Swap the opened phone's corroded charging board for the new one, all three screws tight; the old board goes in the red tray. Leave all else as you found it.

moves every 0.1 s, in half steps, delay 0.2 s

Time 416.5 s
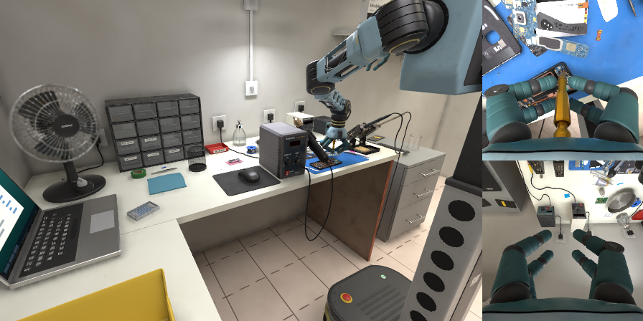C523 R645509551474582551411500455030t518477631i519523631m481523631r481477631e723506521 L606605520501600501600499498009t519512609i519487609m481487609r481513609e564516465

L500502498500496500500t500501499m500505500
L500502498500488500500m500505500r500496500
L506502500500448500500t500498499i500502499m500500499r500500499
L514502501500404500500t500496498i500506497m500502497r500497497
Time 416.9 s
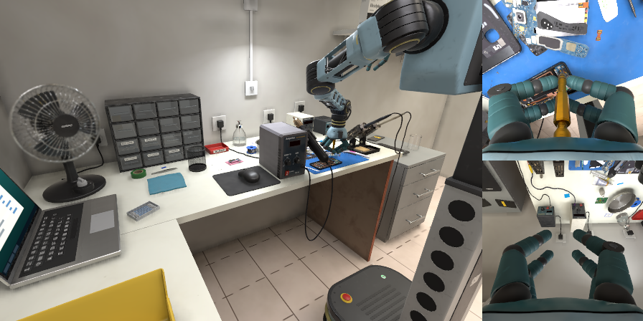C523 R645509551474582551411500455030t518477631i519523631m481523631r481477631e723506521 L606605520500600500600500499008t519512609i519487609m481492609r481508609e564516465

L520502505498366500500t500494497i500508495m500505495r500494495
L521502509498350500500t500494497i500508495m500506495
L517502515500342500500m500506496r500494496
L513502517500342500500t500495497i500508495
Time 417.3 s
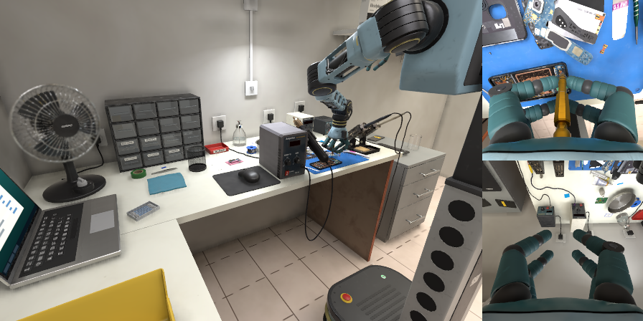C523 R645509551474582551411500455030t518477631i519523631m481523631r481477631e723506521 L608605520500600500588499547005t519510609i519489608m481494607r481506607e567518465

L507502522500340500500
L503502522500340500500
L497502522500340500500
L493502522500340500500
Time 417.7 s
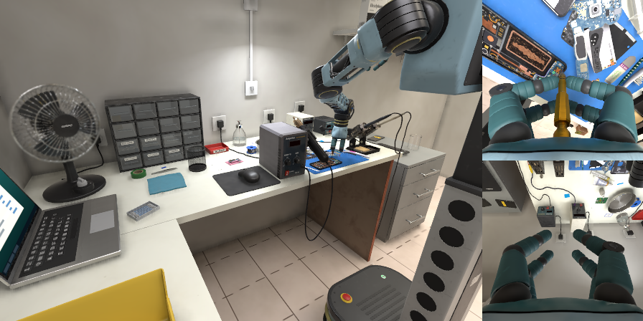C523 R645509551474582551411500455030t518477631i519523631m481523631r481477631e723506521 L610605523500600500532500595004t519510609i519489609m481494607r481506607e570519465

L487502521500340500500
L483502517500340500500
L479502513500340500500
L474502508500340500500
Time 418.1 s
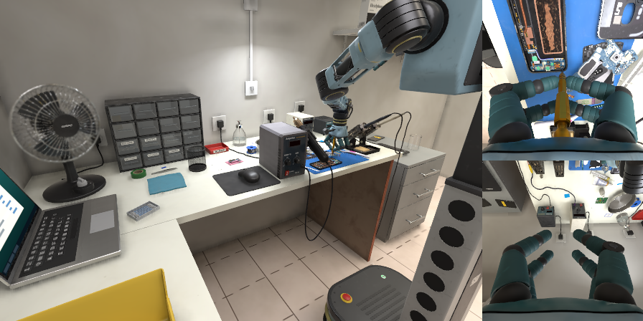C523 R645509551474582551411500455030t518477631i519523631m481523631r481477631e723506521 L609605528500600500440500580004t519510609i519489609m481494607r481506607e575521466

L474502502500340500500
L474502498500348500500
L480502495502388500500
hold
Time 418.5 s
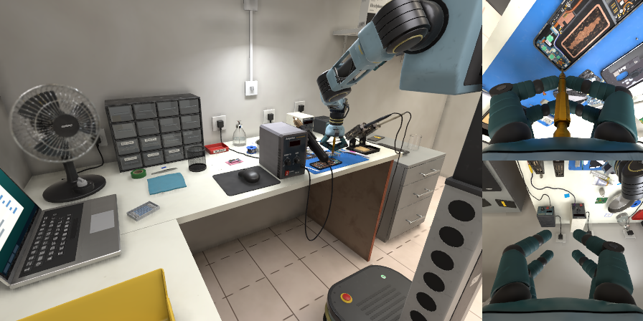C523 R645509551474582551411500455030t518477631i519523631m481523631r481477631e723506521 L606605530500600500400500506004t519510609i519489609m481494607r481506607e575522465

L494502496
hold
hold
L498502496500498500500
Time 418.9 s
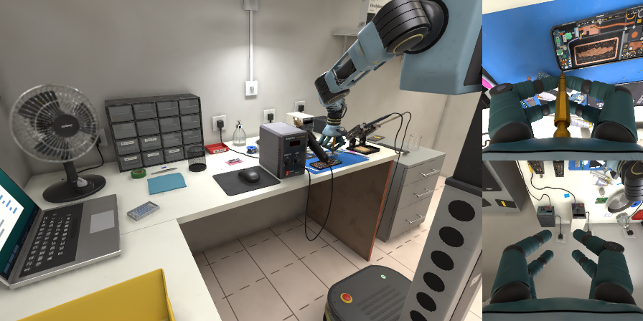C523 R645509551474582551411500455030t518477631i519523631m481523631r481477631e723506521 L604605529500600500405500469004t519510609i519489609m481494607r481506607e574523464

hold
hold
L498496498
L498488498500504500500
L498476498500524500500
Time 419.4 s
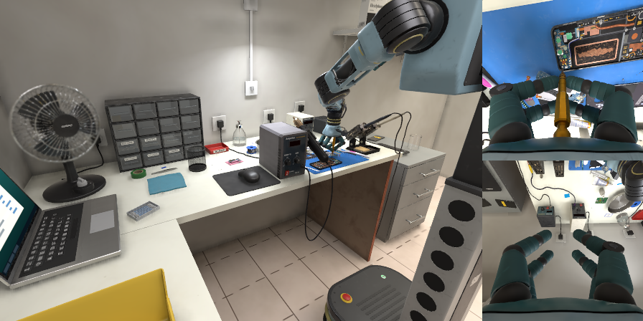C523 R645509551474582551411500455030t518477631i519523631m481523631r481477631e723506521 L604605529500600500405500468004t519510609i519489609m481494607r481506607e574523464

L500464496500552500500
L500456496500586500500
L500452496500610500500
L498450496500624500500
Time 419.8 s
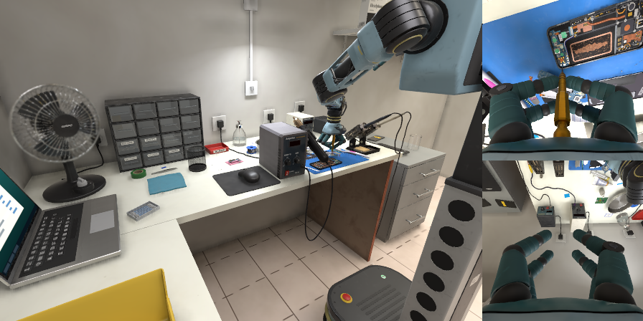C523 R645509551474582551411500455030t518477631i519523631m481523631r481477631e723506521 L604601529500600500401500490004t519510609i519489609m481494607r481506607e571521464

L498446496500632500500
L496442494500634500500
L491436493500634500500
L490432493500634500500e468468504
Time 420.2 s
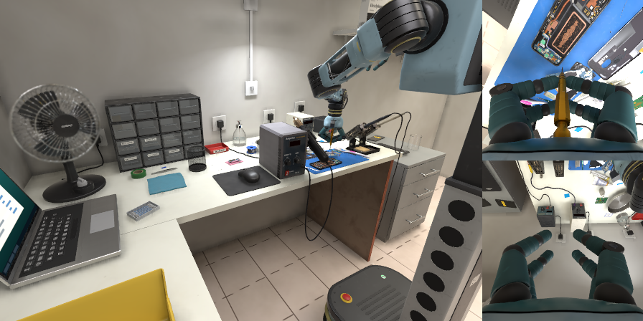C523 R645509551474582551411500455030t518477631i519523631m481523631r481477631e723506521 L604593529500600500417500556004t519510609i519489609m481494607r481506607e566517465

L487428491498634500500
L487428491498634500500
L487426491500634500500
L485426489500634502500
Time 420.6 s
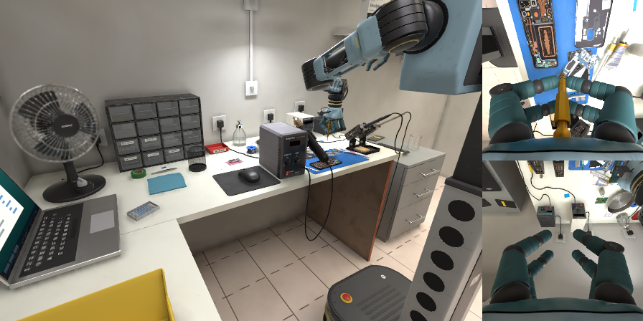C523 R645509551474582551411500455030t518477631i519523631m481523631r481477631e723506521 L602583528500600500468500595004t519510609i519489609m481494607r481506607e561513465

L483424487500634502500
L481424485500634504500
L477424483501634508500
L473422482503634512500
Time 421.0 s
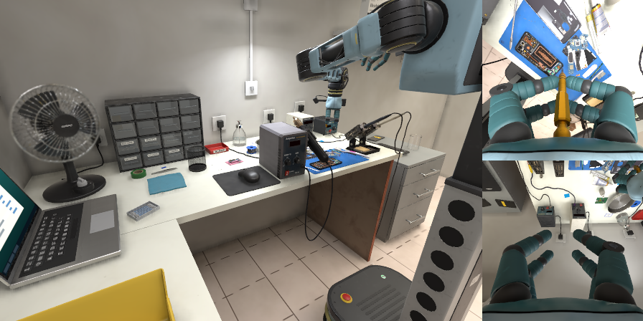C523 R645510551474582551411500455030t518477631i519523631m481523631r481477631e723506521 L600571527500600501539499592004t519510609i519489609m481494607r481506607e556506466

L469422478503634514500
L462420474505632518500
L456420469509632521500
L450418467512632523500
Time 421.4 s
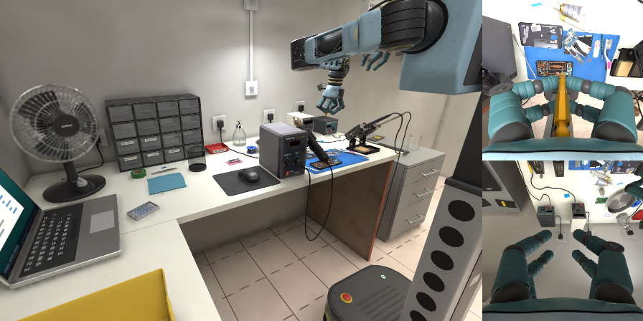C523 R645510551474582551411500455030t518477631i519523631m481523631r481477631e723506521 L595558524494600506594503533004t519510609i519489609m481494607r481506607e548495463

L448418463514632525500
L446418463514630525500
L446418463514630525500
L444416464516630527500
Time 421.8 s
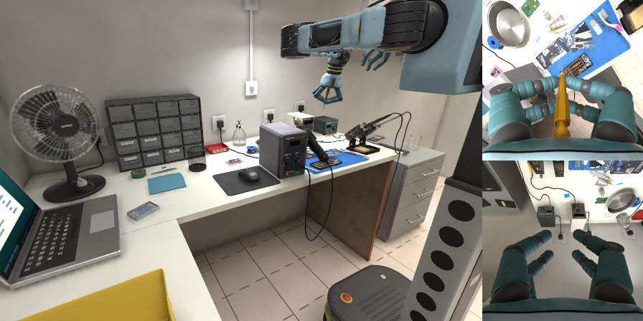C523 R645509551474582551411500455030t518477631i519523631m481523631r481477631e723506521 L588546520490598518595514472004t519510609i519489609m481494607r481506607e540489458

L441414462518630527500
L431412458522624527500
L421408451530616526500
L410410446540596523500
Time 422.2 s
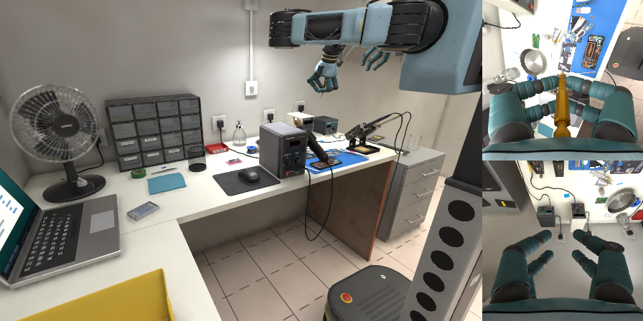C523 R645509551474582551411500455030t518477631i519523631m481523631r481477631e723506521 L579533515495594533551531419004t519510609i519489609m481494607r481506607e530482444

L402412438547576519500
L398416437553556513500
L400422436555542508500
L425444455542526505500
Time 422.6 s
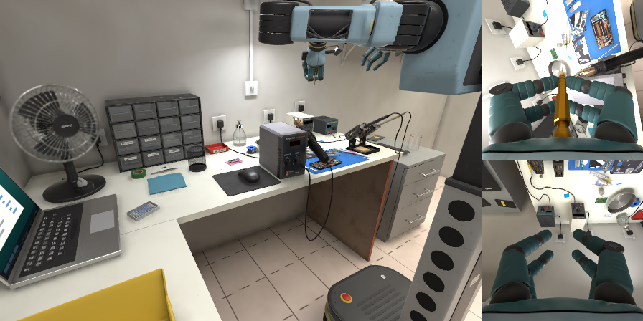C523 R645509551474582551411500455030t518477631i519523631m481523631r481477631e723506521 L564517506507583555497555417004t519510609i519489609m481494607r481506607e521480410

L456468473
hold
hold
hold
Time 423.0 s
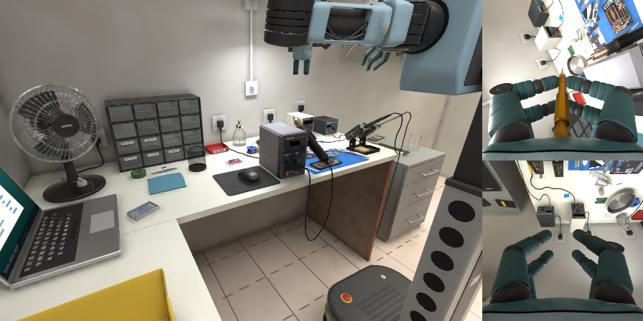C523 R645509551474582551411500455030t518477631i519523631m481523631r481477631e723506521 L554510501513572568487569429004t519510609i519489609m481494607r481506607e523482393

hold
Rt500498501i500502501m500502501r500498501
Rt500488503i500513503m500513503r500487503
Rt500475503i500528503m500528503r500472503
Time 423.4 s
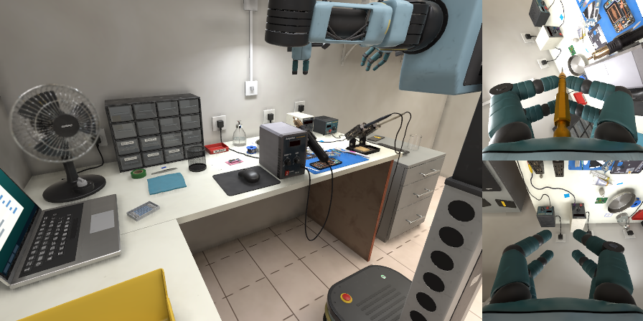C523 R645509551474582551411500455030t518477631i519523631m481523631r481477631e723506521 L554510501513572568487570429004t519510609i519489609m481494607r481506607e523482391

Rt500465500i500536500m500537499r500466500
Rt500468497i500533497m500533497r500467497
hold
Ri500511498 L502498498
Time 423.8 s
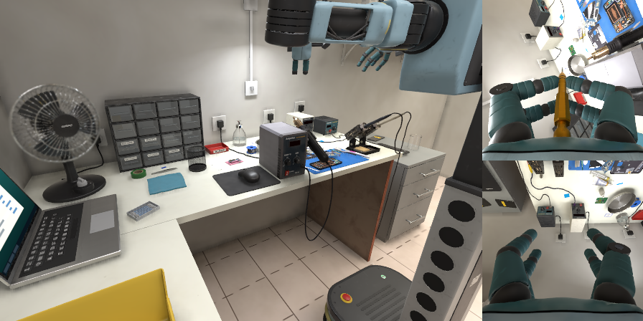C523 R645509551474582551411500455086t518448634i519550634m481551634r481450634e723506521 L554510501513572568487569429004t519510609i519489609m481494607r481506607e523482391

hold
Lm500504497r500496497
R491518493498490498500t501512500i500488500m500488500r500512500e508496497
R475552480491472493500i500488500m500488500r500512500e512498495 Lm500505496
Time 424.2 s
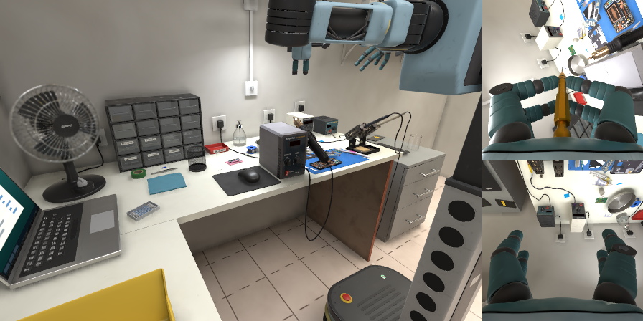C523 R645509551474582551411500455112t518434631i519566631m481566631r481434631e723506521 L554510501513572568487569429004t519510609i519489609m481494607r481506607e523482391

R460584469487454489500t500511500m500489500r500511500e509508491
R449604461483442485500t500511499i500490499m500490499r500510499
R445612459483438485500t500511497i500490499m500490499r500511499
R443614460483438483500t500512493i500489497m500489496r500511495 Lr500495496
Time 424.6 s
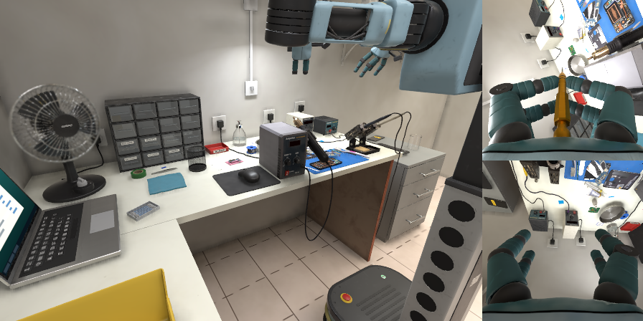C523 R639520547470586541421501439089t519448631i519553631m481553631r481447631e724507520 L554510501513572568487569429004t519510609i519489609m481494607r481506607e523482391

R443616458485438483500t500515485i500488489m500488488r500512488
R443616456487436481500t500516483i500484484m500483482r500517482
R441616456489436481500t500513487i500485484m500485484r500515485
R441614456489436481500t500509491i500488487m500488488r500512488
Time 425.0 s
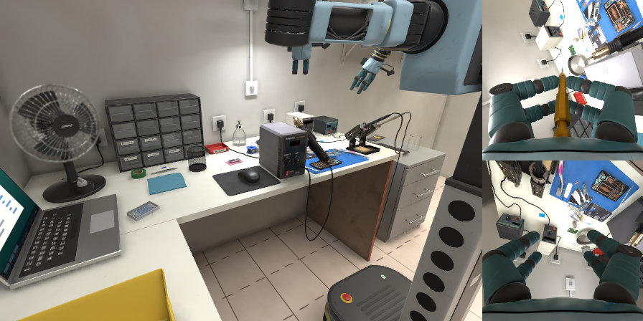C523 R630538541468592522446502416055t519467618i519538624m481538623r481463622e719513520 L554510501513572568487569429004t519510609i519489609m481494607r481506607e523482391

R441614456491438479500t500508495i500491491m500491492r500509492
R441614456493438478500t500509498i500492495m500492496r500508496e422542495
R441616456497436478500t500511499i500491497m500491497r500509497
R441616456499436478500t500506500i500490499m500491499r500511499
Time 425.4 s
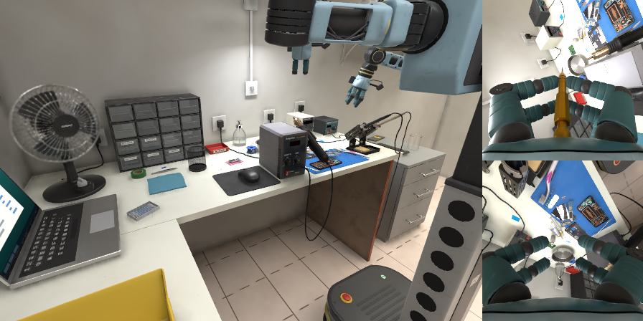C523 R622554535473596508474501404033t519477609i519526611m481525611r481475610e712517520 L554510501513572568487569429004t519510609i519489609m481494607r481506607e523482391

R441614456503436478500t500505499i500494499m500494499r500506499
R441614454505438478500t500504500i500495500m500495500r500505500
R441614454507438478500t500503500i500495500m500495500r500504500
R441614454507438478500t500502499i500496498m500496498r500504498
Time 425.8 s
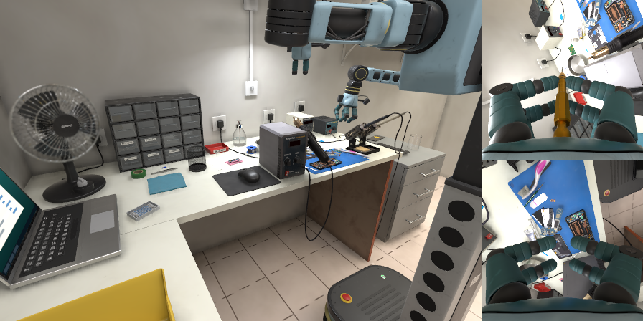C523 R612573528484599499508501400016t519485609i519517609m481517609r481484609e699523519 L554510501513572568487569429004t519510609i519489609m481494607r481506607e523482391

R447616459507444480500t500501500i500497500m500497500r500502500
R460622469505456486500t500503499i500497498m500497498r500503498
R475604480503470492500t500500501i500499501m500499501r500500501
R489568489m500500501
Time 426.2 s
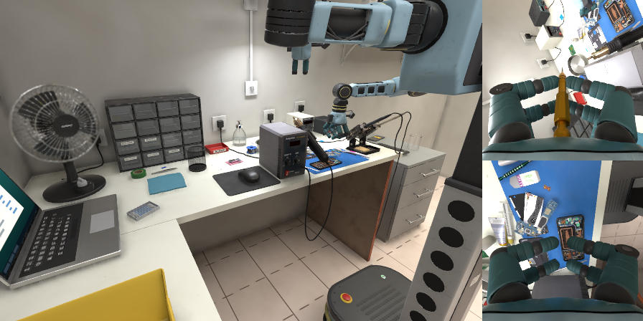C523 R603592522497600499540500408009t519488608i519513608m481512608r481488608e682526515 L554510501513572568487569429004t519510609i519489609m481494607r481506607e523482391

hold
R502510498t500499500
R502502498502500500500
hold
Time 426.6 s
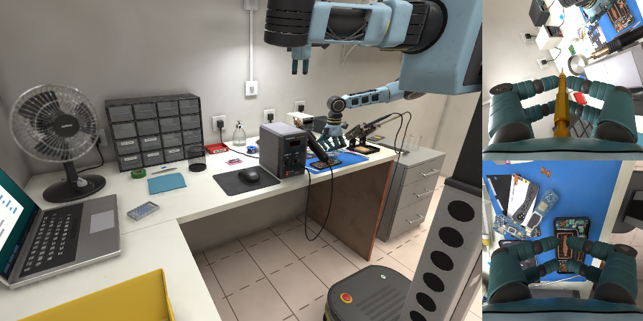C523 R601603520500600499548500413008t519488609i519512609m481512609r481488609e675528511 L554510501513572568487569429004t519510609i519489609m481494607r481506607e523482391

hold
R502518500
R504536500502500498500
R506550498502498496500
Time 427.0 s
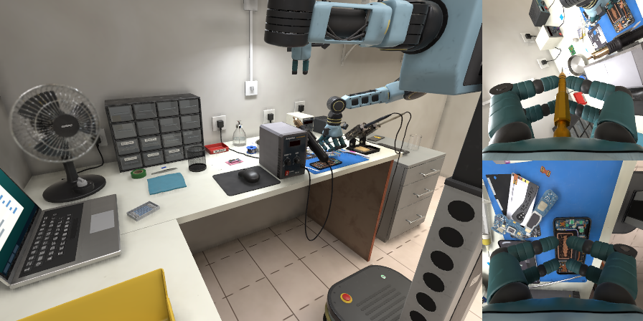C523 R601603520500600500548500412008t519488609i519512609m481512609r481488609e674528511 L554510501513572568487570429004t519510609i519489609m481494607r481506607e523482391

R506552498504498496500
R504546498
R504538498
R504528498
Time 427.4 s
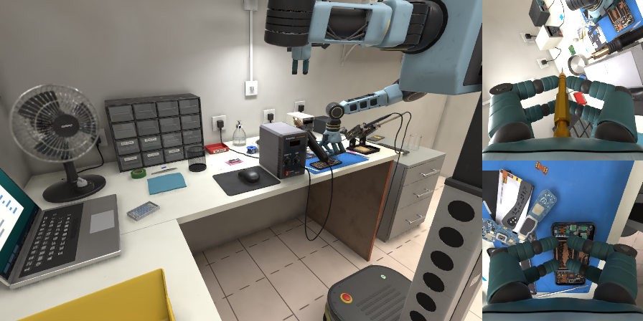C523 R601611520503600501549500413008t519488609i519512609m481512609r481488609e671530507 L554510501513572568487569429004t519510609i519489609m481494607r481506607e523482391

R502520500
R502512500
hold
hold
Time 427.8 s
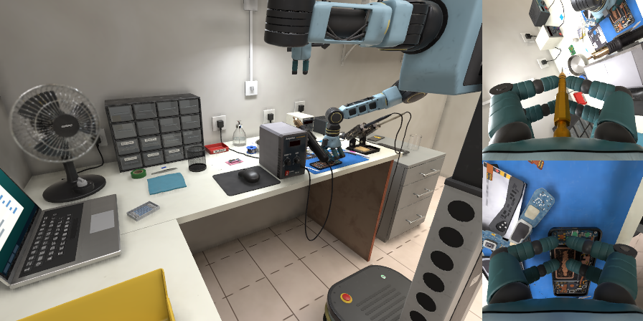C523 R601615520503600501549500413008t519488609i519512609m481512609r481488608e669531506 L554510501513572568487570429004t519510609i519489609m481494607r481506607e523482391

hold
Rt500505500i500496501m500495500r500504501
hold
Ri500496501m500495500r500504501
Rt500499500i500500501m500495500r500504501
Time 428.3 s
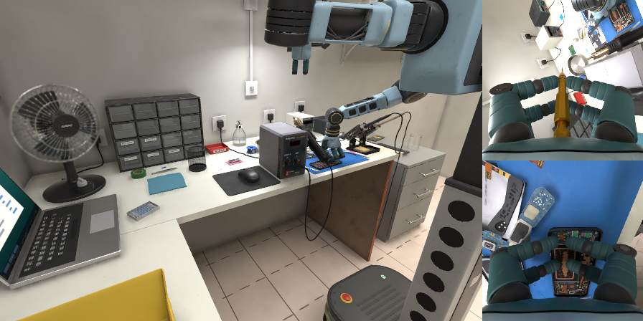C523 R601615520503600502549500413004t519490609i519510608m481510609r481490608e669531506 L554510501513572568487570429004t519510609i519489609m481494607r481506607e523482392

Rt500502498i500498498m500498498r500502498
Rt500503498i500496497m500497497r500503497
hold
Rt500503499i500496498
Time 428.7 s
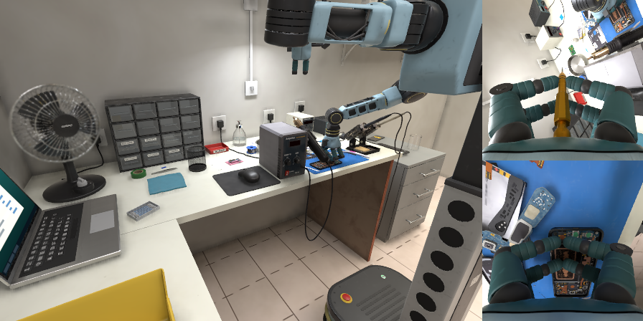C523 R601615520503600502549500413001t519491608i519508608m481507609r481493609e669531506 L554510501513572568487570429004t519510609i519489609m481494607r481506607e523482391

Rt500504498i500495497m500496497r500503497
Ri500494497r500504497
hold
Ri500493496m500495497r500505497
Rt500505497i500492495m500494496
Rr500506496
hold
Rt500506496i500491494m500493495r500507495
R504498500i500490493m500493494
Rt500507495m500492493r500508494
R504496500i500489492
R502494500
R502492498t500508494i500488491m500491493r500509493
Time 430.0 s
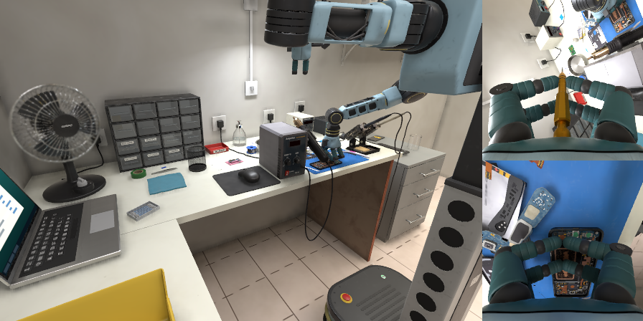C523 R601615520503600502549500413000t519492609i519508609m481505607r481494607e669531506 L554510501513572568487570429004t519510609i519489609m481494607r481506607e523482391

R502492498
hold
hold
hold
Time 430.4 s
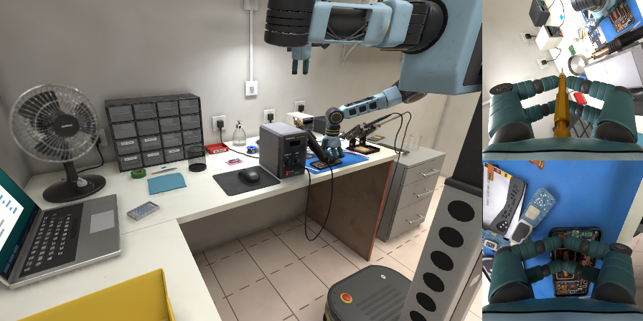C523 R601614520503600502549500413000t519492608i519508609m481505607r481495607e670531506 L554510501513572568487570429004t519510609i519489609m481494607r481506607e523482391

R502500500503500492500
R502500500507500488500
R502500500507500488500
hold
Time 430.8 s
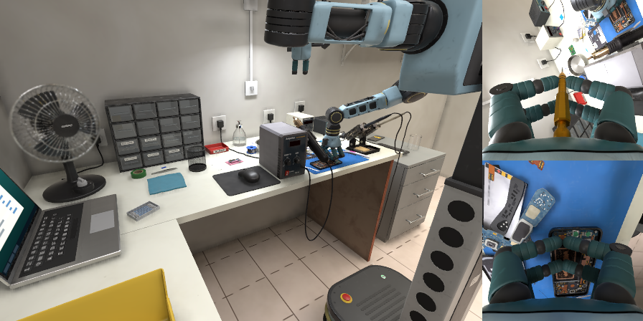C523 R601614520503600502549500413000t519492608i519508609m481505607r481495607e669531506 L554510501513572568487570429004t519510609i519489609m481494607r481506607e523482391

hold
hold
hold
Ri500487490
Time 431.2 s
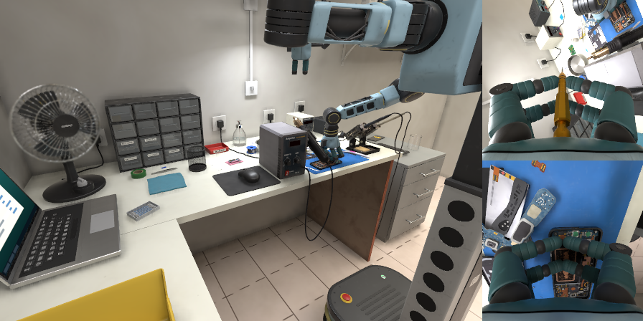C523 R601614520509599505549500413000t519492608i519508609m481505607r481495607e666530505 L554510501513572568487570429004t519510609i519489609m481494607r481506607e523482391

R504498500502500498500
R504500500504500494500
R504500500505500490500
R502500498505500492500
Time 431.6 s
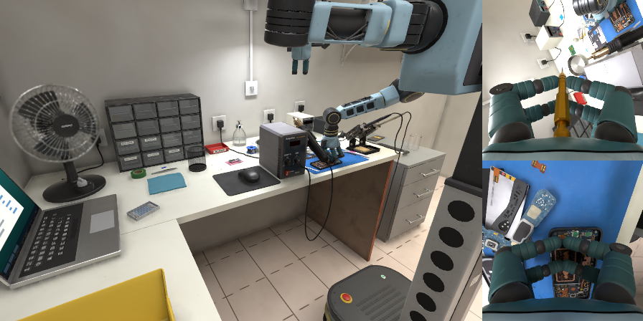C523 R601614520509599505549500413000t519492609i519508609m481505607r481495607e666530505 L554510501513572568487570429004t519510609i519489609m481494607r481506607e523482391

hold
hold
R504498500
hold
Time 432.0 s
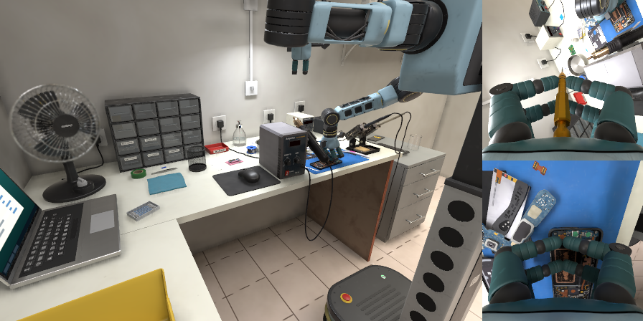C523 R601615520513599507549500413000t519491609i519508609m481505607r481495607e663529503 L554510501513572568487570429004t519510609i519489609m481494607r481506607e523482391

hold
R502500500504500494500
R504500500505500490500
hold
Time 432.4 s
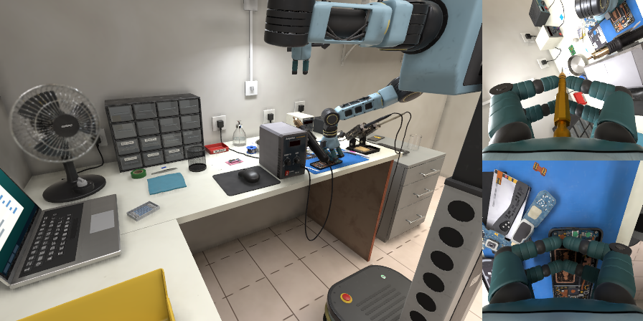C523 R602615520514599508549500413000t519491609i519508609m481505607r481495607e663529503 L554510501513572568487570429004t519510609i519489609m481494607r481506607e523482391

hold
hold
hold
Ri500487488
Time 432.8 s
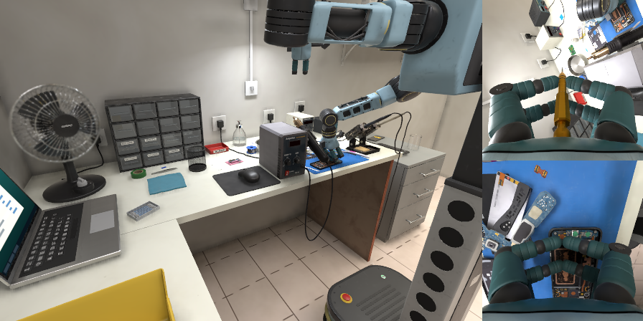C523 R602615520518598509549500413000t519491609i519508609m481505607r481495607e661529502 L554510501513572568487570429004t519510609i519489609m481494607r481506607e523482391

hold
hold
R502496498
R502494498500500502500
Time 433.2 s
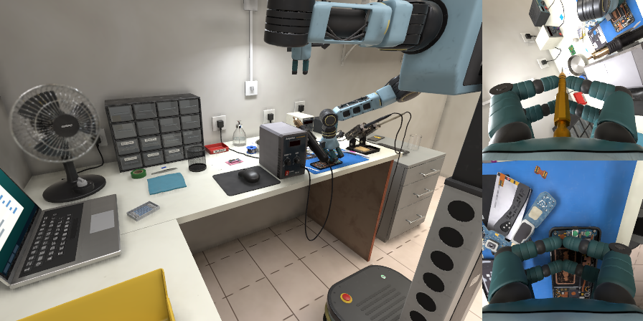C523 R602615520518598510549500413000t519492609i519508610m481505607r481495607e660529502 L554510501513572568487570429004t519510609i519489609m481494607r481506607e523482391

R502492498
R502490500498500504500
hold
hold
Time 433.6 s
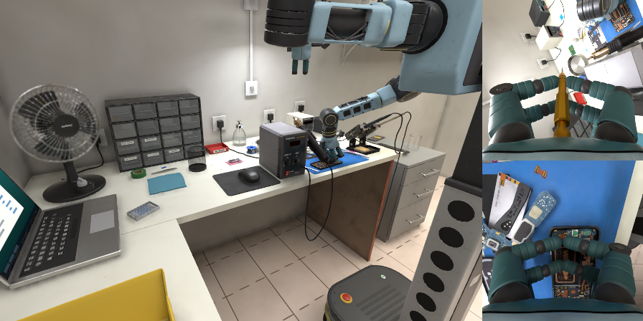C523 R602614520517598510549500413000t519492608i519508610m481505607r481495607e661529502 L554510501513572568487570429004t519510609i519489609m481494607r481506607e523482391

Rt500507496i500487487
hold
hold
R502498498504500504500
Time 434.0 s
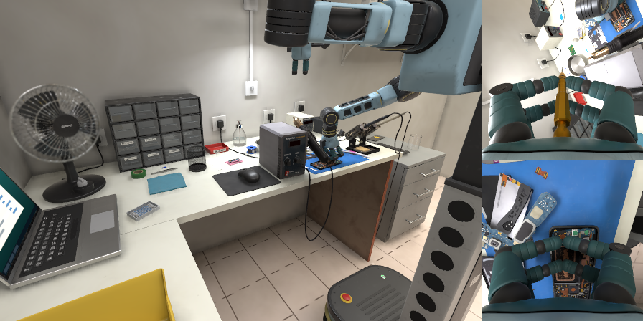C523 R602613520516598509549500413000t519492608i519508610m481505607r481495607e662529503 L554510501513572568487570429004t519510609i519489609m481494607r481506607e523482391

R502498498508498505500
R504498498512498507500
R504500500512498507500
R504500498512498507500
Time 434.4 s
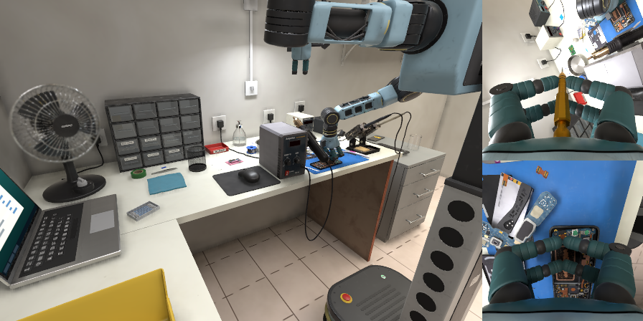C523 R602613520514598513549504413000t519492608i519508610m481505607r481495607e664529504 L554510501513572568487570429004t519510609i519489609m481494607r481506607e523482391

R502500500510498507500
R502498498
hold
Ri500487486
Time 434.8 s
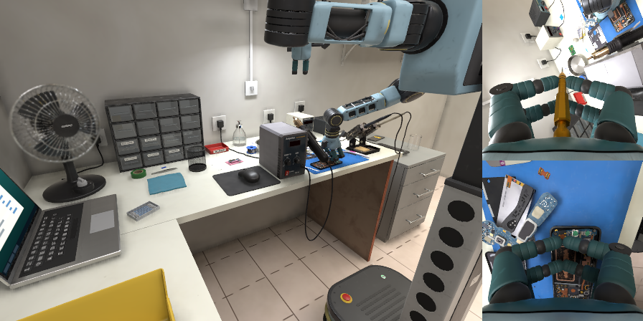C523 R602613520511598518550511414000t519492609i519508610m481505607r481495607e666530504 L554510501513572568487570429004t519510609i519489609m481494607r481506607e523482391

hold
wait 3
R504500502
hold
hold
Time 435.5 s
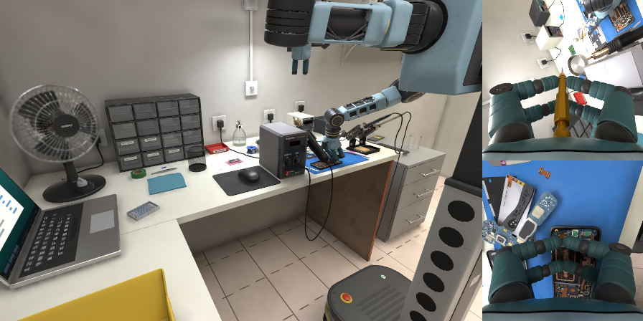C523 R602613520510598519550512414000t519492609i519508610m481505607r481495607e667530505 L554510501513572568487570429004t519510609i519489609m481494607r481506607e523482391

hold
R502498498502496500500
R502498496502494500500
R502498494500490500500
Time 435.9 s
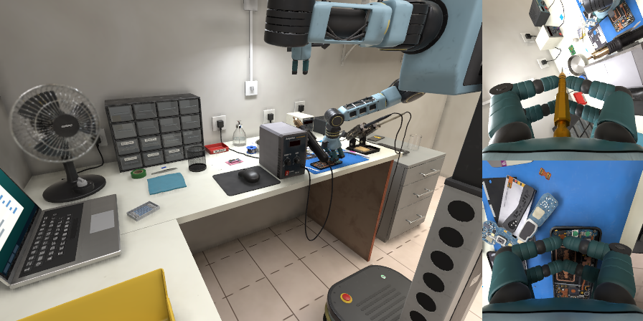C523 R602614520510598519550512414000t519492609i519508609m481505607r481495607e667530505 L554510501513572568487570429004t519510609i519489609m481494607r481506607e523482391

R502498494500490500500
R502498494500490500500
R502498496500490500500
R502498496500490500500
